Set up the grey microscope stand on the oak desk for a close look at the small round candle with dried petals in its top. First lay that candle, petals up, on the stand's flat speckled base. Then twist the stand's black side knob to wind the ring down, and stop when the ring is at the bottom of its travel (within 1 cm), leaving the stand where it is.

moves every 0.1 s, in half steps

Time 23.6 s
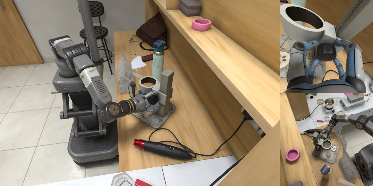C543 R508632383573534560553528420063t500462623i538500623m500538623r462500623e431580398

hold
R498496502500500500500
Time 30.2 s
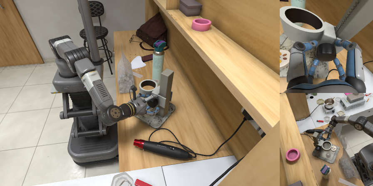C543 R508637383572534560553529420063t500462623i538500623m500538623r462500623e432583397

Rt500504500i495500500m500495500r505500500
Rt500504500m500495500r505500500
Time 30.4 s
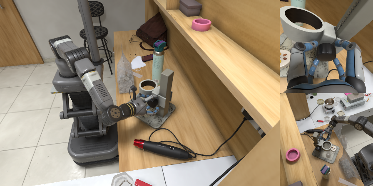C543 R508637383572534560553529420058t500464623i537500623m500536623r464500623e432583397

Rt500504500i495500500m500494500r505500500
Rt500504500i495500500m500494500r505500500
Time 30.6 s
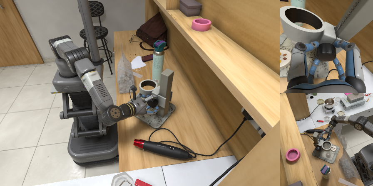C543 R508637383572534560553529420055t500466623i534500623m500534623r466500623e432583397

Rt500502500i495500500m500494500r505500500
Rt500499500i498500500m500494500r505500500
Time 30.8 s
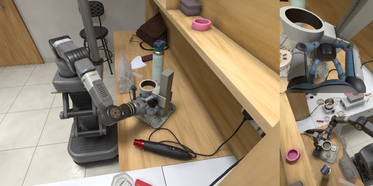C543 R508637383572534560553529420050t500467623i532500623m500530624r469500624e432583397

Rt500502500i497500499m500496499r503500499
Rt500508498i490500497m500489496r510500497
Rt500514496i482500494m500483493r517500493
Rt500515495i479500493m500480492r520500492
Rm500480492
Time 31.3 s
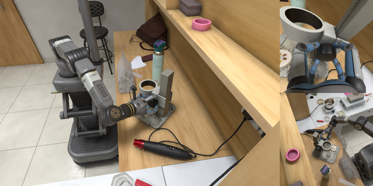C543 R508637383572534560553529420047t500468623i530500623m500529623r471500623e432583397

R498498502500500500500
hold
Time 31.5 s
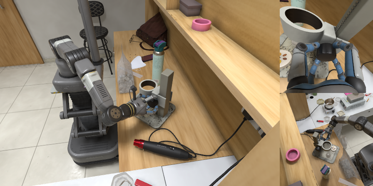C543 R508637383572534560553529420047t500468623i530500623m500529623r471500623e432584397

hold
R498500502490500488500
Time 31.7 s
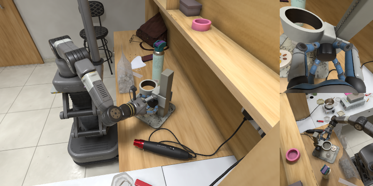C543 R508637383572534560553529420047t500468623i530500623m500529623r471500623e432584397

R497502504479500475500
R495504503467500462500
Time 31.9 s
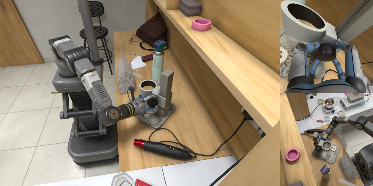C543 R508638383576531557556514418047t500468623i530500623m500529623r471500623e431582397

R495506503459500453500
R495506503456502448500
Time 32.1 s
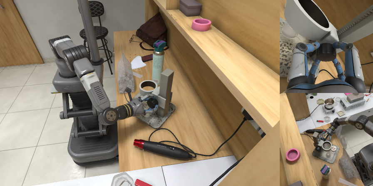C543 R508638383580526554556496418047t500468623i530500623m500529623r471500623e431581397

R496508501456500448500
R496506501459500451500
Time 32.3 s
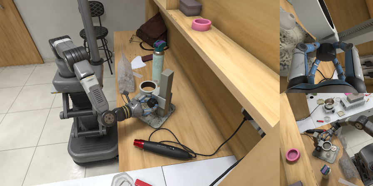C543 R508639383585519550553472420047t500468623i530500623m500529623r471500623e430582396

R498506502462502455500
R498504502469502463500
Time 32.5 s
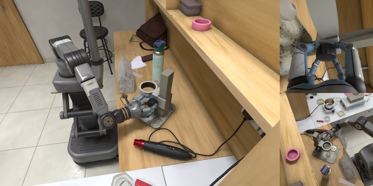C543 R508640383588509547545448427047t500468623i530500623m500529623r471500623e430585396

R498502500475500472500
R498502500480500477500
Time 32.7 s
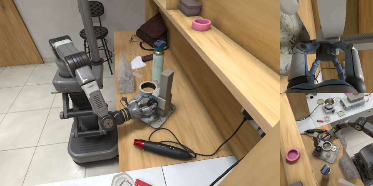C543 R508640383588505547540438432047t500468623i530500623m500528623r471500623e431587396

R498502500484502480500
R498500500485502483500
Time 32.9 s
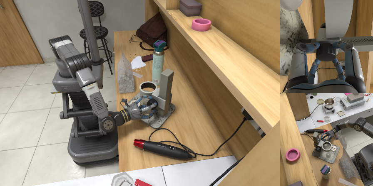C543 R508641383588501547535432436047t500468623i531500623m500529623r471500623e431590395

R498502500485502483500
R498498502502500502500
